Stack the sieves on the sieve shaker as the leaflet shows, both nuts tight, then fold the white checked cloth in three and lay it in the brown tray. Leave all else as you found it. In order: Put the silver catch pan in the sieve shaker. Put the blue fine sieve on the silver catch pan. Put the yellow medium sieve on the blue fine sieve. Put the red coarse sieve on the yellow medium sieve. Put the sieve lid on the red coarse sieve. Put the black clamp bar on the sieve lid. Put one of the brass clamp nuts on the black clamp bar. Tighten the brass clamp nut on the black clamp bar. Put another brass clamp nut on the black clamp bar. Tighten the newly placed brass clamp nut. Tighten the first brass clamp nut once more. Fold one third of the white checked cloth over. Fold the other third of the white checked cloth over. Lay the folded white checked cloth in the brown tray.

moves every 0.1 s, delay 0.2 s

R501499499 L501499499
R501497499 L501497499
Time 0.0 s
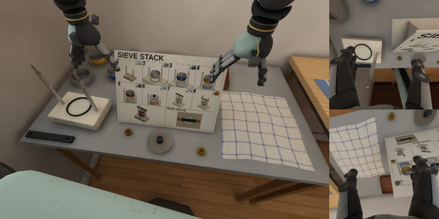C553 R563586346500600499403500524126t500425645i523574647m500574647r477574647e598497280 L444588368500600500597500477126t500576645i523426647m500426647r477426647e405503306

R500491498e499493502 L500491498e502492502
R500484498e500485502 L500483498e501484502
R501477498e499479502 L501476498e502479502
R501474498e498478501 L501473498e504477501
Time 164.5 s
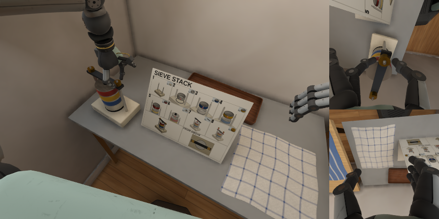C553 R598578300500600500411500546112t500435645i523564647m500564647r477564647e633502235 L457610371500600500471500404035t500527645i523398629m500474646r477399630e406522320

L500498499500489500500t500495500m500504500
Lt500497500
L500499499t500498499m500504499r500499499
L500499499500504500500t500492497i500505504m500512496r500502501
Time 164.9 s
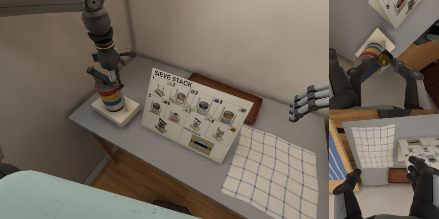C553 R598577300500600500411500546112t500435645i523564647m500564647r477564647e633502234 L456610371500600500511500401026t500522645i523398629m500478646r477399630e405523320

L500499499500524500500t500487495i500506505m500520492r500505504
L500499499500545500500i500506505m500519493r500507505e505493500
L501499499501554500500t500487496i500506505r500505504
L501499498501556500500i500506505m500517494r500503502e505491499
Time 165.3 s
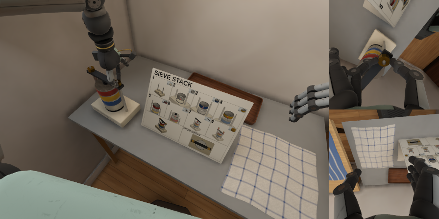C553 R599577300500600500411500546112t500435645i523564647m500564647r477564647e634502234 L457611371500600500486500401023t500521644i523402633m500480646r477405635e406523320

L501499498500556499500t500488496i500507505m500516494r500501501
L501499498500556499500i500507504r500501501
L501499498501556500500i500507504r500502501e506491498
L502499498501556500500i500507504r500501501
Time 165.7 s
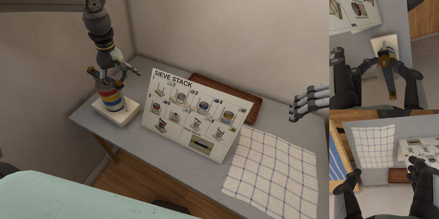C553 R599578300500600500411500546112t500435645i523564647m500564647r477564647e634502235 L457611371500600499417500444023t500521644i523409638m500480646r477410639e407519319

L502499498500557500500i500507504e503498501
L502499498500556500500
L502499498500557499500t500488496i500504502m500515495
L501499497501557499500e500502501
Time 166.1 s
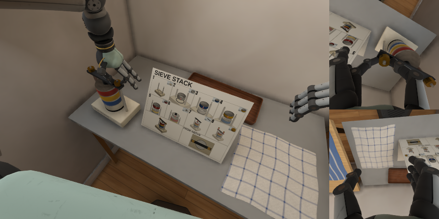C553 R599577300500600500411500546112t500435645i523564647m500564647r477564647e634502234 L457611371500600500403500525023t500522645i523418643m500481646r477413641e408516318

L501499497501557499500
L501499497500555500500i500502501m500514495r500499499
L502499497500544500500e502503503
L502499497500533500500
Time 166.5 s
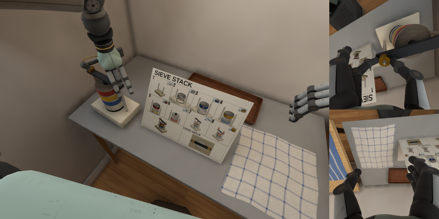C553 R599577300500600500411500546112t500435645i523564647m500564647r477564647e634502234 L456611371500600500446500584023t500522645i523420644m500481646r477412641e408516318

L501499497500529500500
L501499497500527500500
L502499497500527500500
L501499497500527500500e500504502
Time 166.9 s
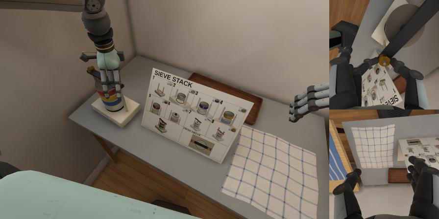C553 R599578300500600500411500546112t500435645i523564647m500564647r477564647e634502234 L456611371500600500505500600023t500522645i523421645m500481646r477416643e408516318

L501499497500527499500
L501499497500528499500
L501499497500527500500
L501499497500527500500
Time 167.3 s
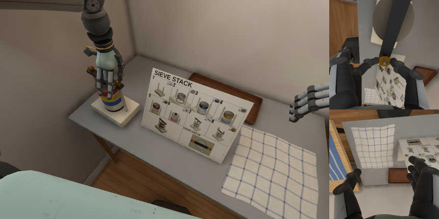C553 R599577300500600500411500546112t500435645i523564647m500564647r477564647e634502234 L456611371500600500540500592023t500522645i523421645m500481646r477416643e408516317

L501499497500527500500e501503502
L501499497500528500500
L501499497500528500500
L501499497500526500500
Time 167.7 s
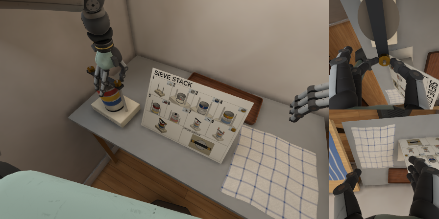C553 R598577300500600500411500546112t500435645i523564647m500564647r477564647e634502234 L456611371500600500573500568023t500522645i523421645m500481646r477416643e408516317

L500499498500494500500
hold
hold
hold
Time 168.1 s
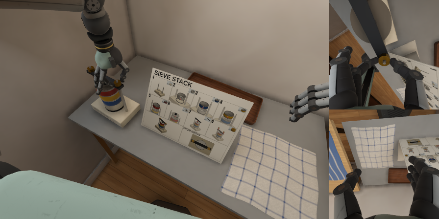C553 R598577300500600500411500546112t500435645i523564647m500564647r477564647e633502234 L456610371500600500586500551023t500522645i523421645m500481646r477416643e408516318

hold
Lm500514495r500497498
Lt500498501i500496498m500504500r500493496
Lt500519506i500488493m500483505r500487491
Lt500542504i500485491m500457504
Lt500547500i500484490m500455501r500486489
Lt500537496i500486490m500466496
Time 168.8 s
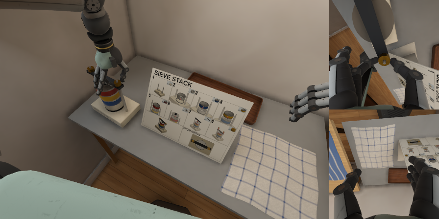C553 R598577300500600500411500546112t500435645i523564647m500564647r477564647e633502234 L456610371500600500583500556029t500525647i523417643m500478648r477412640e408516318

Lt500522494i500491492m500480495r500496496
Lt500510497r500497498
Lt500506497
Lt500501498m500501499
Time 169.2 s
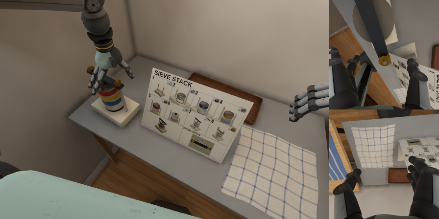C553 R598577300500600500411500546112t500435645i523564647m500564647r477564647e633502234 L456611371500600500583500556121t500570647i523399631m500432648r477399631e408516318

L500499499500498500500t500496499m500506500
L500499499500495500500t500493500m500509500
L500499499500493500500t500491500m500510500
L499499499500491500500t500490500m500510500
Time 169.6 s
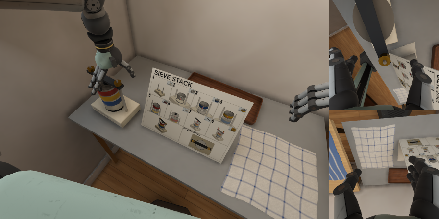C553 R598577300500600500411500546112t500435645i523564647m500564647r477564647e633502235 L456610371500600500582500557125t500572645i523402633m500430647r477398630e408516318

L499499499500489500500t500491499m500510499
L500499499500488500500t500493499m500510499
L500499499500487500500t500494500m500511500
L500498499500486500500t500494500m500511499
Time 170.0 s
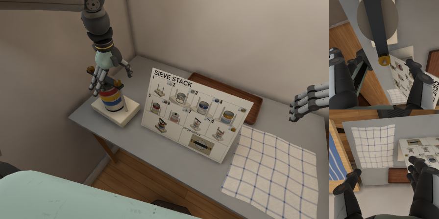C553 R598577300500600500411500546112t500435645i523564647m500564647r477564647e633502234 L456610371500600500575500566104t500563646i523402633m500441647r477398630e407517318

L500498499500485500500t500493500m500511495e502499501
L500499499500485500500t500491500m500511490
L500499499500485500500t500491500m500511487
L499499499500485500500t500491496m500504493
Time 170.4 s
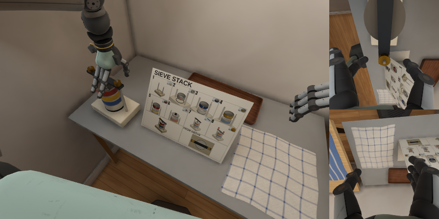C553 R598577300500600500411500546112t500435645i523564647m500564647r477564647e633502234 L456610371500600500558500582080t500555645i523402633m500457645r477398630e407518318

L499499499500485500500t500491493m500503494
L500499499500485500500t500491490
L500499499500485500500t500492490
L500499499500486500500
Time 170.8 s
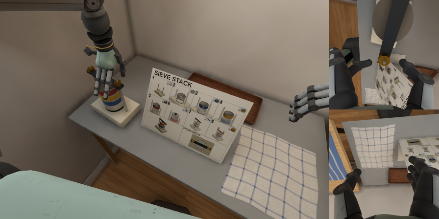C553 R598578300500600500411500546112t500435645i523564647m500564647r477564647e633502234 L456610371500600500538500593060t500544643i523402633m500466633r477398630e407519318

L500499499500488500500t500498495
L500499499500489500500t500498496
L499499499500491500500t500499502i500496496m500503500
L499499498500493500500t500498503i500498498m500507498r500501501
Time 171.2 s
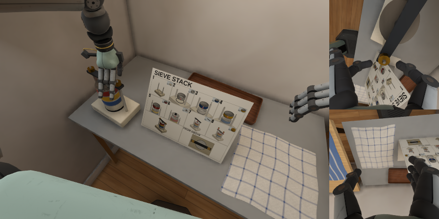C553 R598577300500600500411500546112t500435645i523564647m500564647r477564647e633502234 L456610371500600500517500599050t500535632i523402633m500468631r477398630e406520319

L500499498500494500500t500500499i500495496m500499500r500499499
L500499499500495500500m500497500
Lm500496501
Lt500500499r500498498
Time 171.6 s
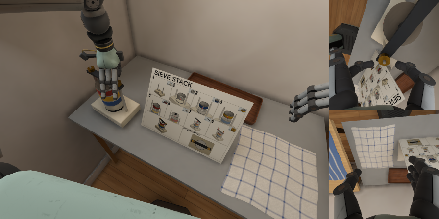C553 R598577300500600500411500546112t500435645i523564647m500564647r477564647e633502234 L456610371500600500507500600045t500534632i523403634m500471630r477399631e406520319

hold
hold
L500501498501506500500m500501500r500498498
L500503497501511501500t500499499m500502499
L499508497500508501500t500495499m500505499e504500502
